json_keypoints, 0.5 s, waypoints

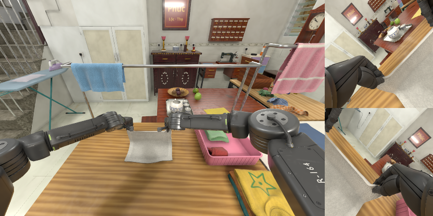R 663 -28 908, 18 3 -98, 96 19 19, 0, tips 13 30 106, 19 42 105, 1 42 106, -11 38 102, -23 40 92. L 660 184 911, 18 -3 -98, -97 15 -18, 0, tips 13 -36 103, 18 -42 105, 2 -40 106, -11 -38 102, -23 -40 92. Base. Head 0 32. Camera 145 1 1381, 85 0 -53, 0 -100 0
{"right": {"points": [641.1, -32.0, 1025.9, 653.4, -30.2, 906.2, 672.7, -26.4, 909.9], "thumb": [12.7, 30.4, 105.8], "index": [18.8, 41.9, 105.5], "middle": [1.2, 42.2, 105.9], "ring": [-10.7, 37.8, 101.8], "little": [-23.2, 39.6, 92.1]}, "left": {"points": [638.7, 187.1, 1029.2, 650.2, 185.3, 909.4, 669.6, 182.4, 913.0], "thumb": [13.2, -35.8, 103.4], "index": [17.6, -41.7, 105.3], "middle": [2.5, -40.1, 106.2], "ring": [-10.5, -38.1, 102.3], "little": [-23.4, -39.8, 91.7]}, "base": [0.0, 0.0, 0.000], "head": [0.001, 0.557]}

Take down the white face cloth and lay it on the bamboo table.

{"right": {"points": [550.9, -39.3, 952.3, 593.5, -30.9, 839.9, 611.2, -27.6, 848.7], "thumb": [17.7, 67.4, 85.9], "index": [14.5, 21.7, 94.7], "middle": [4.7, 31.4, 100.1], "ring": [-10.7, 37.7, 101.7], "little": [-23.3, 40.4, 92.1]}, "left": {"points": [539.8, 191.9, 953.6, 582.3, 186.5, 841.0, 600.6, 183.7, 849.9], "thumb": [17.0, -63.4, 87.7], "index": [15.6, -22.4, 95.1], "middle": [4.8, -29.2, 100.1], "ring": [-10.5, -38.8, 102.2], "little": [-23.4, -40.5, 91.7]}, "base": [0.0, -0.1, 0.000], "head": [0.001, 0.559]}
